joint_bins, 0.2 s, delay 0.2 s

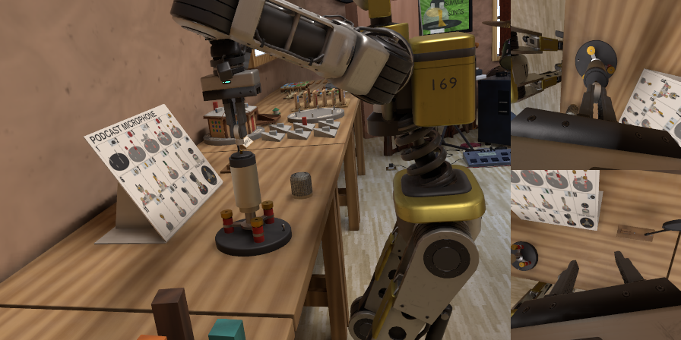R joints 106 68 -76 104 -82 98 -164, 444 -319 1147, 30 12 -95, 37 -93 0, 66. L joints 124 38 -106 121 -64 81 -13, 336 111 1064, 0 -1 -100, 100 -1 0, 9. Torso joints 418. Base. Camera 29 1023 1256, 28 -92 -28, -96 -26 -13

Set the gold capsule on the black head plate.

128 128 128 128 128 128 128 154 125 127 125 130 123 125 130 0 128 128 128 128
